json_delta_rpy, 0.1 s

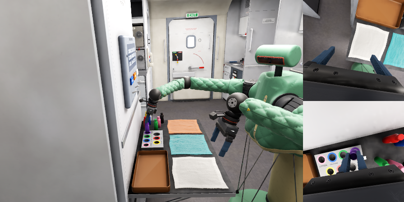R 871 -137 130, 34 0 -94, -1 -100 0, 20. L 525 399 235, 34 0 -94, 0 -100 0, 110. Base. Camera 776 1135 694, 4 -95 -31, -100 -2 -5

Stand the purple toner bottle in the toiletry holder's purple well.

{"right": {"position": {"x": -0.4, "y": 0.3, "z": -1.0}, "grip": 0.13}, "left": {"position": {"x": -0.1, "y": -0.3, "z": 0.2}}}
